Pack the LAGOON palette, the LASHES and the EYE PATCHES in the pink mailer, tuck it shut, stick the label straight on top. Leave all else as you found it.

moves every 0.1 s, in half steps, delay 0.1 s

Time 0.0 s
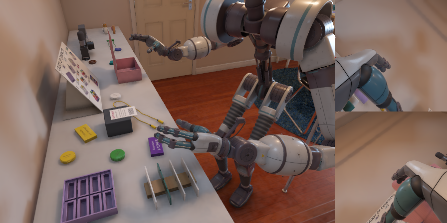C534 R460594571441483421432459560119t521486652i530630654m506630655e611606639 L499609394415488552544537582119t521513652i530370654m506370654e665654404

hold
B499499499
B498497498
B496493496
B494489494
B491485491
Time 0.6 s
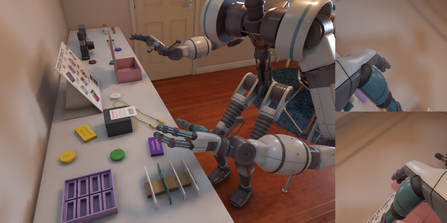C534 R460594574440483422432459561119t521486652i530630654m506630655e612606641 L498609397416488552545537581119t521513652i530370654m506370654e663654406

B489482489
B487479487
B485477485
B483474483
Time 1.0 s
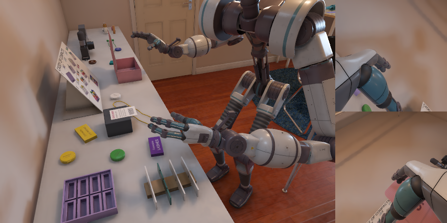C534 R460594588437483424435459563119t521486652i530630654m506630655e615606651 L493609410417488555548537580119t521513652i530370654m506370654e658654414

B481471481
B480468480
B479466479
B477465478
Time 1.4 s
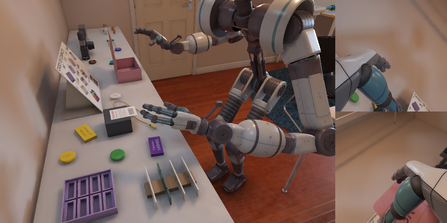C534 R463594611433483428438459567119t521486652i530630654m506630655e620606666 L485609431421488560552537577119t521513652i530370654m506370654e650654427

B476463477
B475462476
B475461475
B475460475
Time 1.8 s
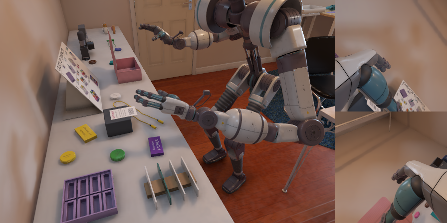C534 R467594640429483432443459571119t521486652i530630654m506630655e628606684 L477609459425488565557537573119t521513652i530370654m506370654e641654443

B475460475
B474460475
B474461474
B475461475
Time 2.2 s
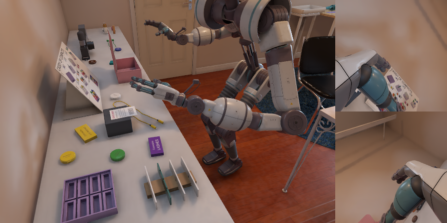C534 R473594670424483438448459575119t521486652i530630654m506630655e638606702 L470609488430488570562537569119t521513652i530370654m506370654e633654461

B476462476
B477463477
B477465478
B479467479
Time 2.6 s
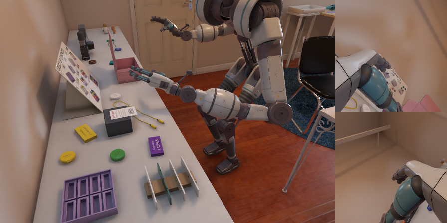C534 R482594698420483443454459578119t521486652i530630654m506630655e648606718 L466609517435488575567537564119t521513652i530370654m506370654e626654478

B480469480
B482471482
B483474484
B486477486
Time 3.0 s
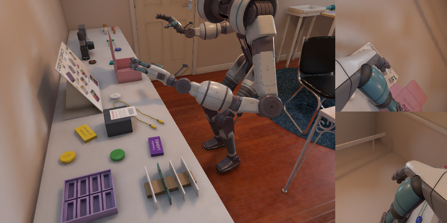C534 R490594720417483448458459581119t521486652i530630654m506630655e656606730 L464609540439488578570537560119t521513652i530370654m506370654e622654492

B488480487
B490483489
B491487491
B493490494
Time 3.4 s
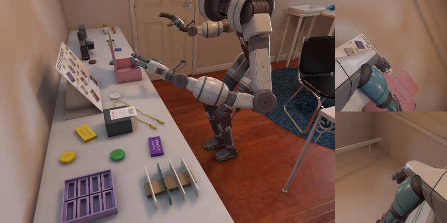C534 R496594733415483451461459582119t521486652i530630654m506630655e662606737 L463609555442488581573537558119t521513652i530370654m506370654e620654500

B496494496
hold
hold
hold
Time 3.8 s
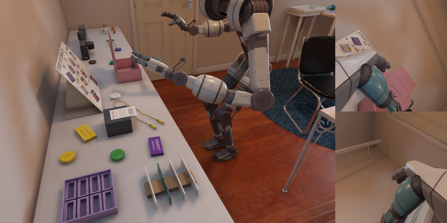C534 R498594737414483452462459583119t521486652i530630654m506630655e663606738 L463609559443488581573537557119t521513652i530370654m506370654e619654502

hold
hold
hold
Ri499500500m500494500
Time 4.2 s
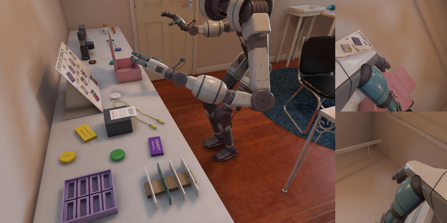C534 R498594737414483452462459583119t521486652i530630654m506630655e663606738 L463609558443488581573537557119t521513652i530370654m506370654e619654501

Ri496500500m500465495
Ri494500499m501435470
Ri493500499m502439449
Rm503466449
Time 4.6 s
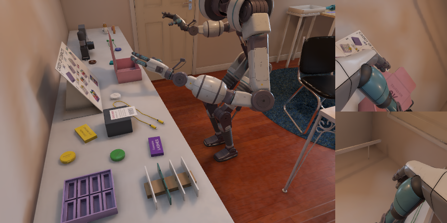C534 R498594737414483452462459583095t521486652i525629653m506575635e663606738 L463609558443488581573537557119t521513652i530370654m506370654e619654501

Rm502489470
hold
Rm500499496
hold
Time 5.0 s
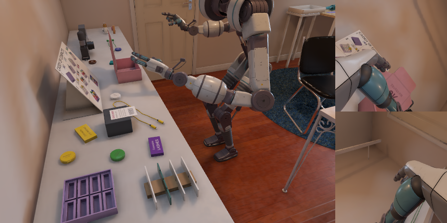C534 R498594737414483452462459583085t521486652i521629653m509554593e663606738 L463609558443488581573537557119t521513652i530370654m506370654e619654502

hold
Li498500500m500515500
Li495500500m500548488
Li493500499m502568459
Li494500499m503553443
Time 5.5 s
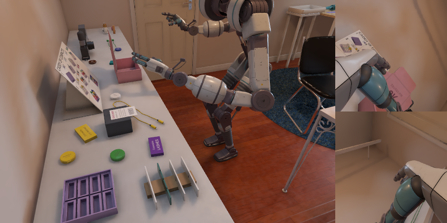C534 R498594737414483452462459583085t521486652i521629653m508554593e663606738 L463609558443488581573537557104t521514652i526371653m506407648e619654501

Lm503524455
hold
Lm500501494
hold
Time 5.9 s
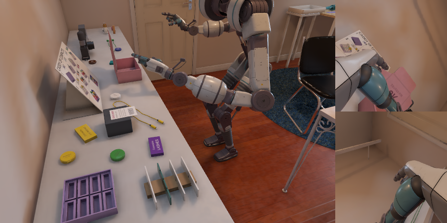C534 R498594737414483452462459583085t521486652i521629653m508554593e663606738 L463609558443488581573537557085t521514652i522371653m509446594e619654501

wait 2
R497502498
R490506497501498498500
R483510493502498497500
R475514491505498496500
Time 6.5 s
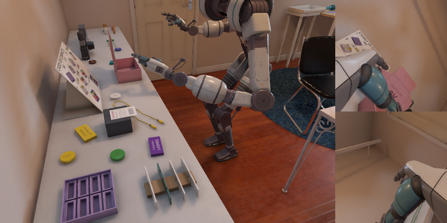C534 R497595736415483451461459582085t521486652i521629653m508554593e662607739 L463609558443488581573537557085t521514652i522371653m508446593e619654502

R470518488506496494500
R465520485506494494500
R460524482507494492500
R453526478509494492500
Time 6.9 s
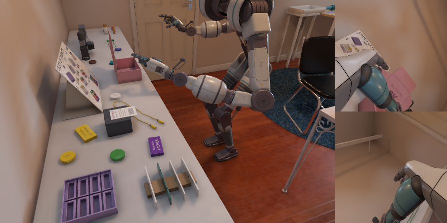C534 R490599733416488448457457579085t521486652i521629653m508554593e656611743 L463609558443488581573537557085t521514652i522371653m508446593e619654502

R449528473510492490500
R443530470511492488500
R438530467513492489500
R435530465518490489500
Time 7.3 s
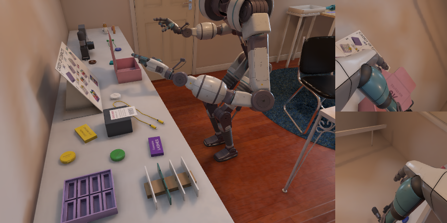C534 R479606727418498443450454573085t521486652i521629653m508554593e645619747 L463609559443488581573537557085t521514652i522371653m508446593e619654502

R432532462520488488500
R429532460521488487500
R426530456523488488500
R424528455526486487500
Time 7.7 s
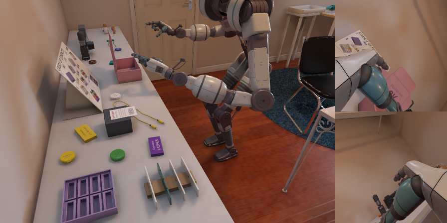C534 R464613718424513437440449562085t521486652i521629653m508554593e629625753 L463609559443488581573537557085t521514652i522371653m508446593e619654502

R423526454527486488500
R423524454529486489500
R423522454532486488500
R424518455535486490500e402518518
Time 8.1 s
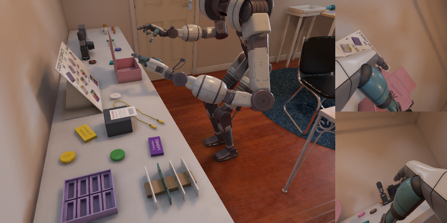C534 R449620708432531433430443544085t521486652i521629653m508554593e609628759 L463609559443488581573537557085t521514652i522371653m508446593e619654502

R428514457537486491500
R432510457536486493500e405510513
R437506457536486493500e408508508
R442502456537486496500e410506504
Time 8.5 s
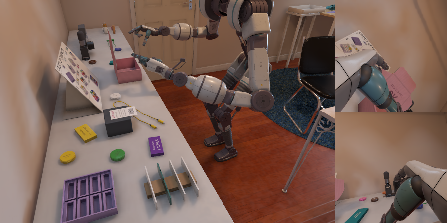C534 R434624698441551437424439521085t521486652i521629653m508554593e589630762 L463609559443488581573537557085t521514652i522371653m508446593e619654502

R449498455536484497500e414502502
R456496452535484499500e418502499
R460492450534482501500e420500499
R464490450533482503500e422498495
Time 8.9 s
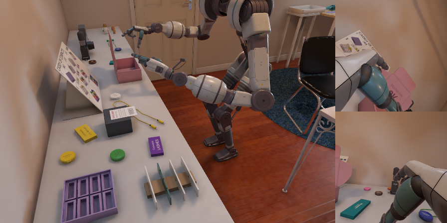C534 R424625688449567446422437496085t521486652i521629653m508554593e571630762 L463609559443488581573537557085t521514652i522371653m508446593e619654502

R468486452532480504500e425496494
R474486453532480504500e428494494
R477486455532480504500e431492493
R480484459530478503500e431488491
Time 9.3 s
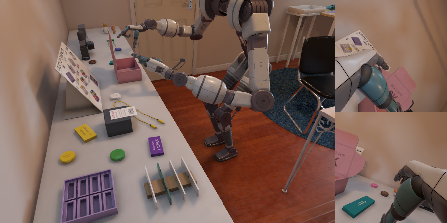C534 R418623678454577456427439470085t521486652i521629653m508554593e556629761 L463609559443488581573537557085t521514652i522371653m508446593e619654502

R481488460530478503500e434486490
R485490462530476503500e437486490
R490494465530476503500e440486489
R494496467530476501500e442486488
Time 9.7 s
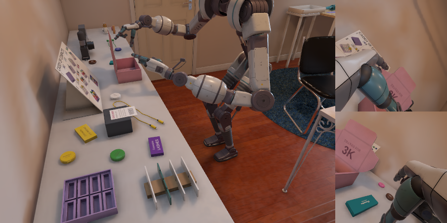C534 R415621670458584467436446445085t521486652i521629653m508554593e543626758 L463609558443488581573537557085t521514652i522371653m508446593e619654502

R498500467528474500500e445486487
R499498469526474499500e445484487
R502500471526472499500e450484488
R503500474526472499500e451484486
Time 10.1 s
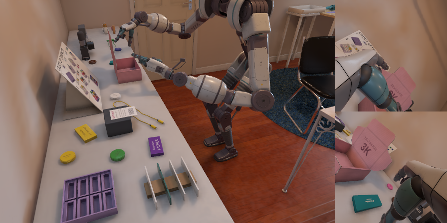C534 R414621664462590477448459425085t521486652i521629653m508554593e532623755 L463609558443488581573537557085t521514652i522371653m508446593e619654502

R507500476523472499500e455484486
R507498479522472498500e457484487
R507496483520474497500e459482488
R509494484519474499500e461482487
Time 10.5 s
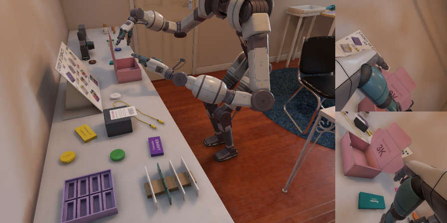C534 R416621659466593486465473410085t521486652i521629653m508554593e523619752 L463609558443488581573537557085t521514652i522371653m508446593e619654502

R508494486518476501500e466484488
R509494489516476500500e467484488
R507494492516478500500e469482489
R506492494514480499500e471482490
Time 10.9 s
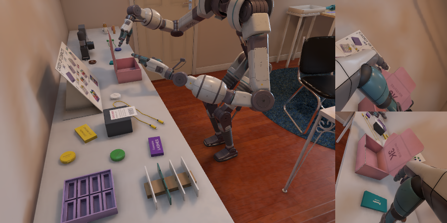C534 R418620657467594492482485403085t521486652i521629653m508554593e516616750 L463609558443488581573537557085t521514652i522371653m508446593e619654502

R506492494512480500500
R506492497512482500500
R505492498510484499500
R505494498507488499500
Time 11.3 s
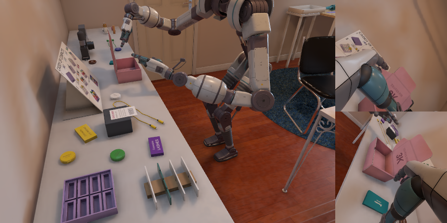C534 R419618656467594496496495400085t521486652i521629653m508554593e512613749 L463609558443488581573537557085t521514652i522371653m508446593e619654502

R504494498507490499500
R503494499507492499500
R501496498504492500500
R503500499
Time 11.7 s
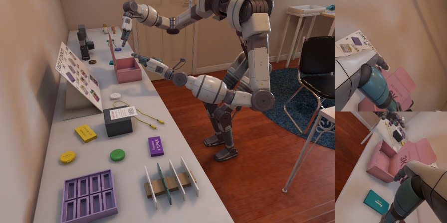C534 R420617656467595498504500400085t521486652i521629653m508554593e509611748 L463609558443488581573537557085t521514652i522371653m508446593e619654502

hold
hold
hold
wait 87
R497504498i500497501
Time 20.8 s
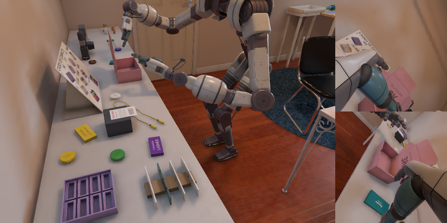C534 R420617656467594498505500400085t521486652i521629653m508554593e509611748 L463609558443488581573537557085t521514652i522371653m508446593e619654502

R482532492t500503501i500489502
R466562483t500507502i500486502
R458580476t500510501i500487501
R458580476t500511500i500495500
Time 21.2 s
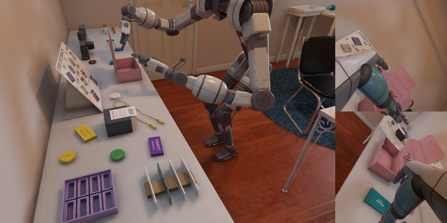C534 R414628653468595498505500400071t522493654i521615655m508554593e508616743 L463609558443488581573537557085t521514652i522371653m508446593e620654502

R464576482502500501500t500510500i500496500
R469570489i499500500
R475566495i500494500
R478562499t500500499i500499500
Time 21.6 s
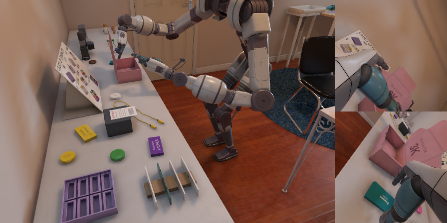C534 R408643650468595499505500400059t522503654i521611655m508554593e507621738 L463609558443488581573537557085t521514652i522371653m508446593e619654502

R484550500t500503500i501499500
R488534500t500502500i500498500
R496516500t500507501i501492500m500500498
R500506500t500501500i500499500m500500501
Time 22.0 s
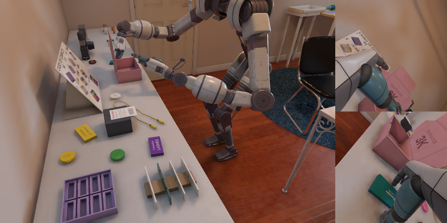C534 R405650650467595498505500400055t522506654i521608655m508554592e508623736 L463609558443488581573537557085t521514652i522371653m508446593e619654502

Ri500502500m500500501
Rt500499499i500499500
Rt500503500i500495500
Rt500505500
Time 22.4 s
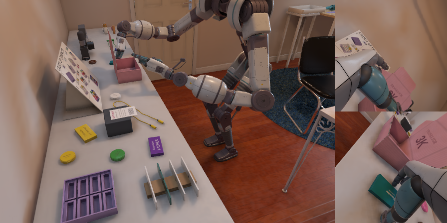C534 R405650650467594498505500400054t522506653i521607655m508554593e508623736 L463609559443488581573537557085t521514652i522371653m508446593e619654502

Rt500506500
Ri501495500
Rt500505500i501495500
Rt500505500
Rt500505500i500495500
